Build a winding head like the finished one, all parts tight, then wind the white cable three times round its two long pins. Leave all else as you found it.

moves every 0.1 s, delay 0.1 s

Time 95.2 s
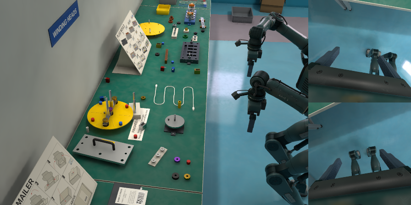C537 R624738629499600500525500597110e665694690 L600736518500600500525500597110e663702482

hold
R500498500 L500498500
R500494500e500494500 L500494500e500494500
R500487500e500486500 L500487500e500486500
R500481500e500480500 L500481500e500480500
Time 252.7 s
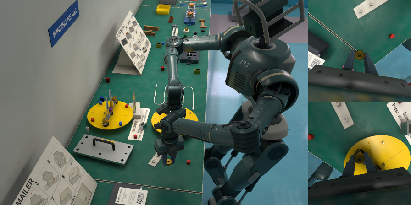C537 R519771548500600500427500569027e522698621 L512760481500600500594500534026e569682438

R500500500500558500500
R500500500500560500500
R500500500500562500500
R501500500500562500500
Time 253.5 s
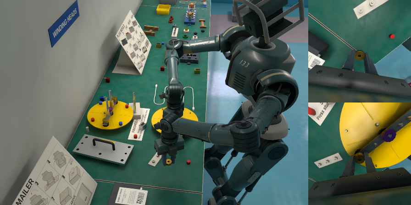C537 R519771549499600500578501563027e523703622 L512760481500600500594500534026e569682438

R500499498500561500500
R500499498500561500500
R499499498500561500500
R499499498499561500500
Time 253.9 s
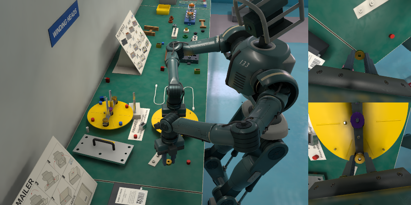C537 R519771549499600500600501491027e523706622 L512760481500600500594500534026e569682438

R499499498499562500500
R499499498499562500500
R498499498500562500500
R498499498500562500500
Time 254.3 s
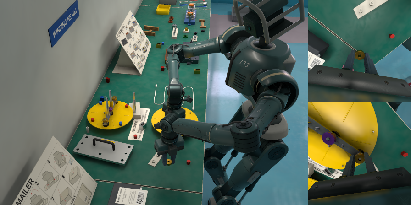C537 R519771549500600500548500412027e525711623 L512760481500600500594500534026e569682438

R498499498500562500500
R498499498500561501500
R498499499500562501500
R498499499500562500500
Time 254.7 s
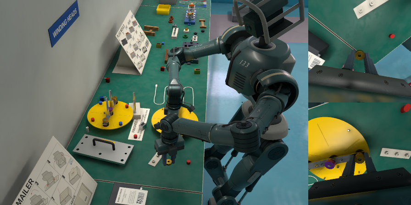C537 R519771548500600500462500408027e527716623 L512760481500600500594500534026e569682438

R498499499500561500500
R498498499500558500510
R498498499500537500508
R499498500500515500500
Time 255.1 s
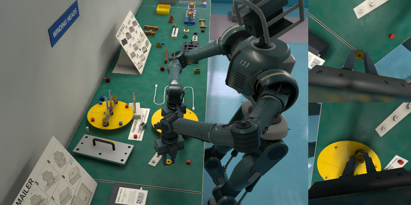C537 R519771548499600500406499466031e528720622 L512760481500600500594500534026e569682438

hold
hold
hold
R500501500500476500500
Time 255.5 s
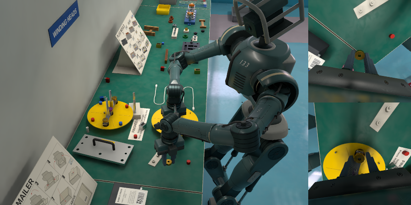C537 R519771548500600500404499471035e528721622 L512760481500600500594500534026e569682438

R500501500500452500500
R500500500500441500500
R499500500500440501500
R500500500500440500500
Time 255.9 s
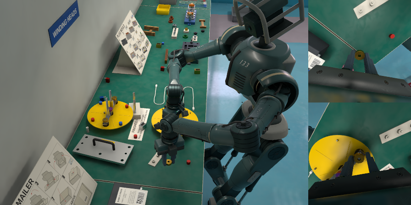C537 R519771548500600500441500419035e527717622 L512760481500600500594500534026e569682438

R500500500500440500500
R500500500499441500500
R500500500499441500500
R500500500500440500500
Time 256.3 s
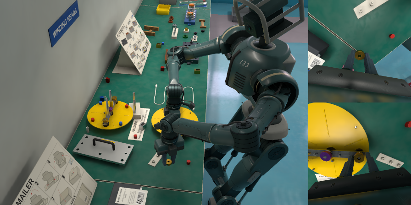C537 R519771548500600500533500405035e525712623 L512760481500600500594500534026e569682438

R500500500500439501500
R500500500500440501500
R500500501500441500500
R500500500500441500500
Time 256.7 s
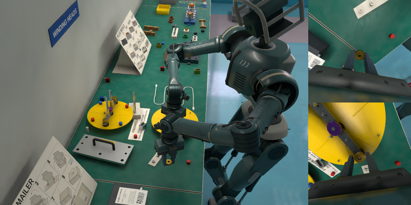C537 R519771548499600500589501454035e524709622 L512760481500600500594500534026e569682438

R500500500500440500500
R501500500500439500500
R500500500500440500500
R500500500500440500500
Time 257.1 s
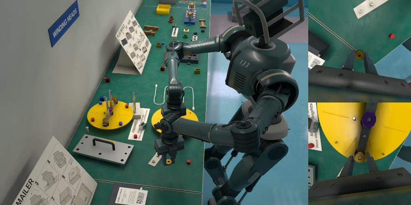C537 R519771548499600500588501547035e523704622 L512760481500600500594500534026e569682438

R500500500500440500500
R500500500500440500500
R500500500500440500500
R500500500500441500500
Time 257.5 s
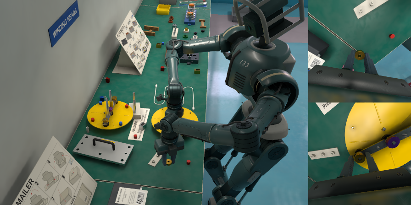C537 R519771548499600500532500595035e523702621 L512760481500600500594500534026e569682438

R500500500500441500500
R500500500500440500500
R500500500500440500500e499492498
R500500500500440500500
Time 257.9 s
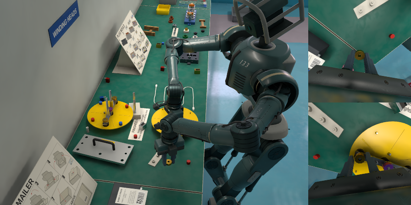C537 R519771548499600500450500586035e522700621 L512760481500600500594500534026e569682438

R500500500500443500465
R500501500500464500500
hold
R499500500500498500500
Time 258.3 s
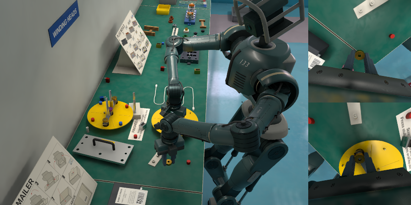C537 R519771548500600500408500539026e522697620 L512760481500600500594500534026e569682438

R499500500500504500500
R499500500500525500500
R499500500500547500500
R499500500500559500500
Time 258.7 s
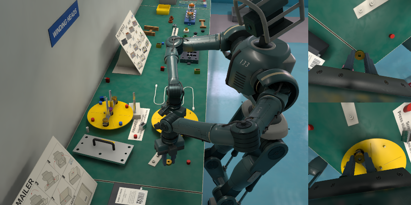C537 R519771548500600500419500559026e522697621 L512760481500600500594500534026e569682438

R500500500500561500500
R500500500500561500500
R500500500500561500500
R500500499500562500500
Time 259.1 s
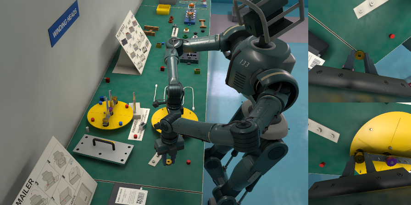C537 R519771548499600500492500600026e522700621 L512760481500600500594500534026e569682438

R500500499500562500500
R500499499500562500500
R500499499500562499500e500503499
R500499499500561499500
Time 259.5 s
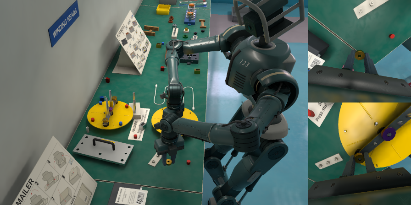C537 R519771549499600500573501569026e523703622 L512760481500600500594500534026e569682438

R500499498500561500500
R499499498500561500500
R499499498500562500500
R499499499500562500500
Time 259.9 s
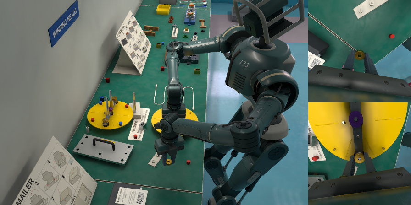C537 R519771548500600500599500488025e523705622 L512760481500600500594500534026e569682437

R499499499500562500500
R499499499500561500500
R500499499500561500500
R500499499500562500500
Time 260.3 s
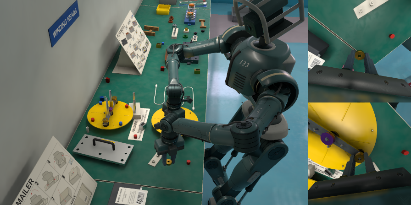C537 R519771548500600500545500411025e524710623 L512760481500600500594500534026e569682437

R500499499500562500500
R500499499500562500500
R500499499500561500500
R500499498500562499500
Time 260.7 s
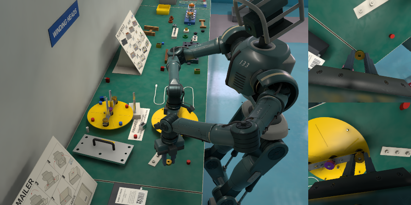C537 R519771549499600500459499409025e526715623 L512760481500600500594500534026e569682438

R500499498500557499500
R500499498500538500500
R499499498500516500500
hold
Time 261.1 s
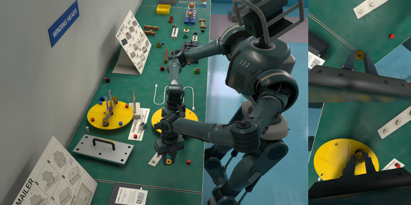C537 R519771549500600500418500442025e527718622 L512760481500600500594500534026e569682438

hold
R499499499499502500510
hold
hold
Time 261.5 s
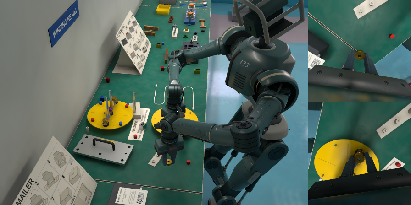C537 R518771548499600500418499443035e527718623 L512760481500600500594500534026e569682437

hold
R500498501500501500496 L501500503500501500500
R500485505500502500500 L505500517500505500500
R498473513500504500500 L509499534500511500500
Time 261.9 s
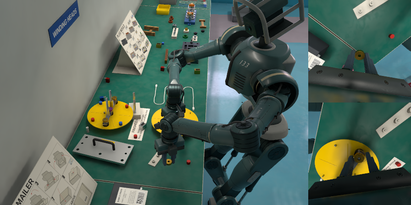C537 R519770548500600500417499444031e527718623 L512760482500600500594500533026e569682438

R495478531500510500500 L513498547500515500500e481495515
R492491547500515500500 L515499553500518500500e477495519
R490499556500518499500 L515499555500518500500e474495524
R490500556500519499500 L515499555500518500500
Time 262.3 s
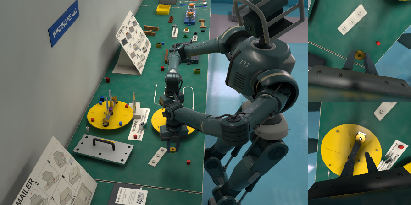C537 R516763566499600499408499462031e530714639 L518760505500600500600500508026e559681446

R490500555501519500500 L516499555500518500500
R490500555501518500500 L516499555501518500500
R490500556500518499500 L515499554501518500500
R490500557500519499500 L515499555500518500500
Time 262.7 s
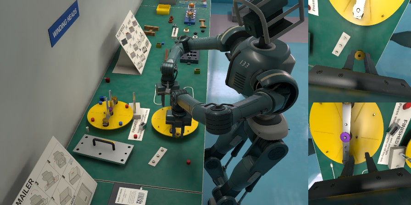C537 R512763589500600500401500488031e539712659 L525759527500600500598500482026e548681459

R490500556500519500500 L515499555500518500500
R490500555500519500500 L515499554500518500500e479499546
R490499555500519500500 L514499548501516500500
R490499555501518500500 L511499539501513500500
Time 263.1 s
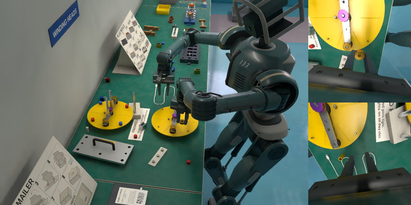C537 R508763613500600499401500516031e551708674 L532759550500600500591500457026e539681478

R490500555501518500500 L507500523
R490500556500519500500 L502500508500502500500
R490500556500519500500
R490499556500519500500
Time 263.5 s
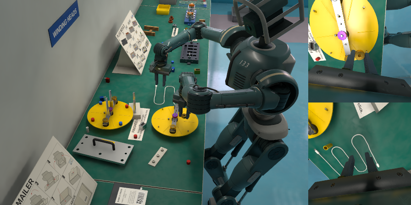C537 R504763637500600500409500541031e563703682 L533759555500600500588500452026e537682483

R490500554500518500500
R490500556500518500500
R489499555500518500500
R490499556501519500500
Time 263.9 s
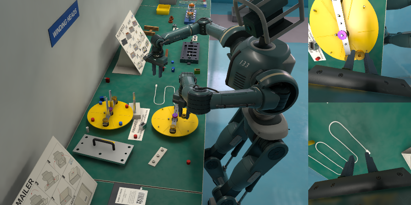C537 R500762660500600500423500564031e569699686 L533759555500600500588500452026e537682483

R490500555501519500500
R490500554500518500500
R491500549500516500500
R493500540500513500500
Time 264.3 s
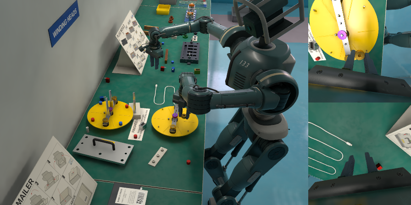C537 R496762680500600499440500580031e570699687 L533759555500600500588500452026e537682483

R495500523501508500500
hold
hold
hold
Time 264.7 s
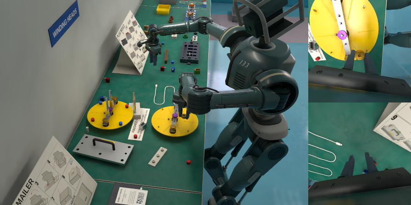C537 R495762688500600500448500586031e569699686 L533759555500600500588500452026e537682483

R500500500
hold
L500500501
hold
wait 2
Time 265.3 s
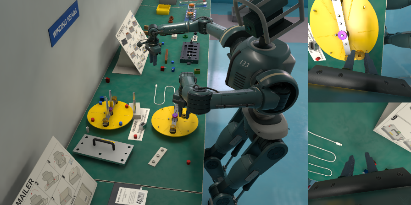C537 R495762688500600500448500586031e569699686 L533759556500600500588500452026e537682484

B501498496
B503492483
B505483465
B507475449
B508470440
